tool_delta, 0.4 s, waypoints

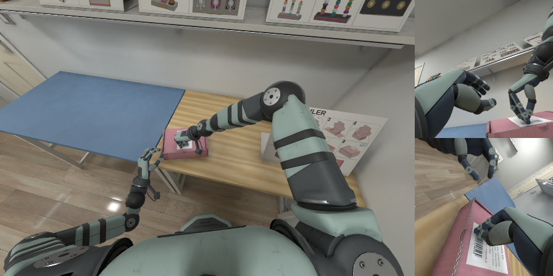R -128 589 362, -14 99 4, -97 -15 21, 0, tips 11 41 101, 19 39 105, 3 41 104, -10 42 102. L -206 529 287, 55 17 82, 31 87 -39, 19, tips 13 -23 104, 17 -56 105, 3 -55 105, -11 -56 102. Base. Head -6 55. Camera 675, 0 82 57, 100 0 0

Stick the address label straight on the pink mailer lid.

R493482464501500500532t498471502i503526504m499524502r499523501 L500500501500500500521t500511500i500488500m500488500r500488500 B500500500
